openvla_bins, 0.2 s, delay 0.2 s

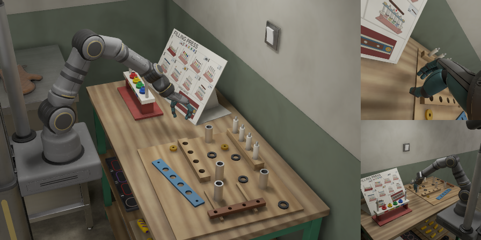R 2 -18 1873, 0 85 53, 99 7 -11, 34, tips 13 16 105, 18 63 106, 4 63 106. Base. Camera 1085, 0 -84 -54

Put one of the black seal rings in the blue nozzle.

128 128 128 128 128 128 155 128 115 128 126 140 128 128 113 109 128 128 128
